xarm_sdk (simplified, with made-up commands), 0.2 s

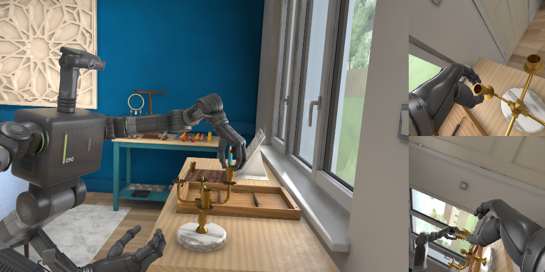R 584 -279 168, 11 90 42, 99 -15 5, 50, tips 15 14 125, 24 79 125, 6 79 125, -10 40 66, -21 39 59. L 670 90 263, -2 1 -100, -98 19 2, 27, tips 14 -25 124, 23 -67 125, 7 -68 125, -10 -43 56, -22 -42 51. Base. Camera 939 -850 499, -36 92 -14, 93 37 5
right.set_servo_cartesian([584.0, -279.3, 167.8, 7.0, -65.2, -104.9])
right.set_gripper_position(444)
right.move_thumb(14.8, 14.0, 124.6)
right.move_index(23.5, 79.3, 125.2)
right.move_middle(6.0, 79.0, 125.3)
right.move_ring(-9.8, 40.2, 65.7)
right.move_little(-21.3, 38.6, 59.2)
left.set_servo_cartesian([670.0, 89.7, 262.9, 178.9, 0.3, -100.9])
left.set_gripper_position(241)
left.move_thumb(13.9, -25.4, 124.3)
left.move_index(23.2, -67.2, 125.3)
left.move_middle(6.8, -68.2, 125.0)
left.move_ring(-10.0, -43.3, 55.8)
left.move_little(-21.9, -41.9, 51.1)
base.move(0.0, 0.0, 0.0)

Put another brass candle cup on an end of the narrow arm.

right.set_servo_cartesian([583.5, -279.4, 167.8, 7.2, -65.3, -105.1])
right.set_gripper_position(443)
right.move_thumb(14.8, 14.1, 124.6)
right.move_index(23.5, 79.4, 125.2)
right.move_middle(6.0, 78.9, 125.3)
right.move_ring(-9.8, 41.0, 65.3)
right.move_little(-21.0, 38.6, 59.2)
left.set_servo_cartesian([667.0, 97.0, 283.4, 178.8, 0.4, -100.2])
left.set_gripper_position(326)
left.move_thumb(14.4, -19.4, 124.3)
left.move_index(23.3, -73.3, 125.2)
left.move_middle(6.8, -73.7, 125.0)
left.move_ring(-10.0, -41.8, 57.8)
left.move_little(-21.4, -40.9, 53.1)
base.move(0.0, -0.1, 0.0)
